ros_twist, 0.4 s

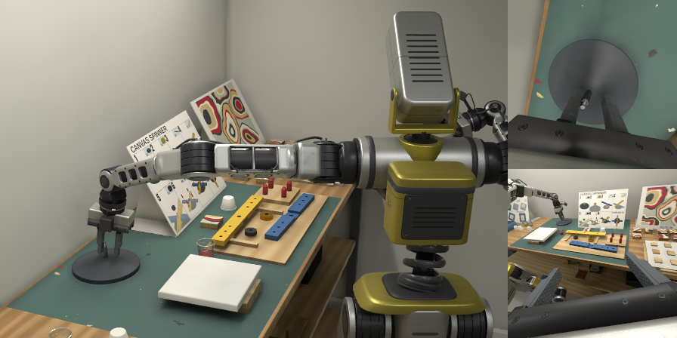R 466 -138 275, 0 94 -35, 99 4 11, 110. L 151 771 53, 3 14 -99, -18 -97 -14, 34. Base. Camera -1421 424 877, 94 -2 -35, -2 -100 1

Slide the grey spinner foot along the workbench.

right_twist: {linear: {x: 0.000, y: 0.000, z: 0.000}, angular: {x: 0.00, y: 0.00, z: 0.00}}
right_gripper: {position: 0.110}
left_twist: {linear: {x: -0.004, y: -0.023, z: -0.001}, angular: {x: 0.01, y: -0.01, z: 0.01}}
left_gripper: {position: 0.032}
cmd_vel: {linear: {x: 0.000, y: 0.000}, angular: {z: 0.000}}
